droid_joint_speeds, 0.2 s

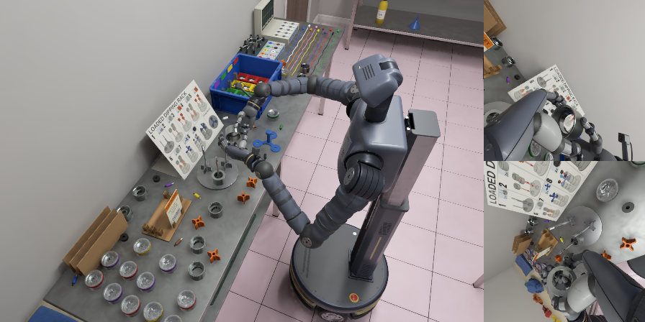R joints 57 46 -51 106 88 -52 138, 575 -53 286, 20 98 5, 34 -2 -94, 56, tips 15 12 124, 24 83 125, 6 83 125, -10 42 56, -22 42 51. L joints 20 10 -29 113 18 -32 103, 573 -37 286, 30 -95 12, -95 -29 11, 80, tips 15 1 125, 24 -94 126, 6 -94 125, -10 -40 66, -21 -39 60. Torso joints 721. Base. Camera 263 1006 1305, 17 -65 -74, -98 -22 -4

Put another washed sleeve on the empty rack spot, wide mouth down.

[0.10, 0.07, -0.01, -0.03, -0.03, -0.16, -0.10, 0.57, 0.000, 0.000, 0.000, 0.000, 0.000, 0.000, 0.000, 0.000, 0.000, 0.000, 0.000, 0.000, 0.000, 0.000, 0.000, -0.09, 0.35, 0.10, 0.21, 0.24, -0.01, -0.01, 0.17, 0.000, 0.000, 0.000, 0.000, 0.000, 0.000, 0.000, 0.000, 0.000, 0.000, 0.000, 0.000, 0.000, 0.000, 0.000, 0.000, 0.000, 0.000, 0.00]
